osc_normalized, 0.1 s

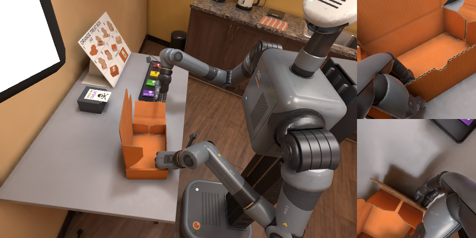R 480 -198 139, 5 95 -30, 4 -30 -95, 64, tips 17 7 124, 27 86 125, 6 87 124, -16 87 121. L 396 56 30, -5 -32 -95, -100 -2 6, 0, tips 17 -38 123, 24 -52 123, 6 -50 123, -13 -49 120. Base. Camera 400 525 804, -4 -69 -73, -99 -7 12

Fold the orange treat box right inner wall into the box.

[0.006, 0.047, 0.017, 0.044, 0.006, 0.014, -0.31, 0.000, 0.000, 0.000, 0.000, 0.000, 0.000, 0.000, 0.000, 0.000, 0.000, 0.000, 0.000, 0.000, 0.000, 0.000, 0.000, 0.000, 0.000, 0.99, 0.000, 0.000, 0.000, 0.000, 0.000, 0.000, 0.000, 0.000, 0.000, 0.000, 0.000, 0.000, 0.000, 0.000, 0.000]
